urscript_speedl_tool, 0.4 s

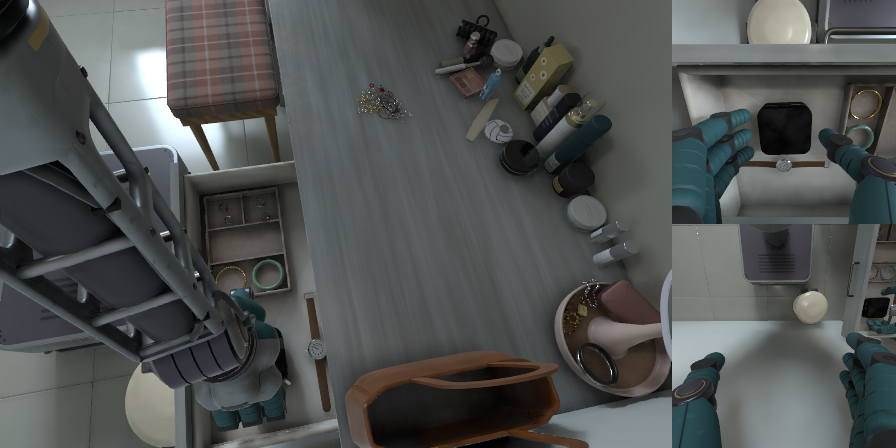R -570 341 -103, 0 100 0, 98 0 18, 202, tips 0 -119 232, 37 116 235, 0 116 235, -37 116 235. L -117 731 37, 0 100 -1, -18 1 98, 115, tips 0 75 232, 37 -68 235, 0 -68 235, -37 -68 235. Camera 1434, 4 92 38, 100 -5 0

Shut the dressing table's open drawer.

speedl(in_tool([0.000, 0.000, 0.000, 0.00, 0.00, 0.00]), a=5) # right
rq_move(0) # right
set_thumb([0.000, 0.000, 0.000]) # right
set_index([0.000, 0.000, 0.000]) # right
set_middle([0.000, 0.000, 0.000]) # right
set_ring([0.000, 0.000, 0.000]) # right
speedl(in_tool([0.002, -0.001, -0.162, 0.00, 0.00, 0.00]), a=5) # left
rq_move(103) # left
set_thumb([0.000, -0.007, 0.000]) # left
set_index([0.000, 0.000, 0.000]) # left
set_middle([0.000, 0.000, 0.000]) # left
set_ring([0.000, 0.000, 0.000]) # left
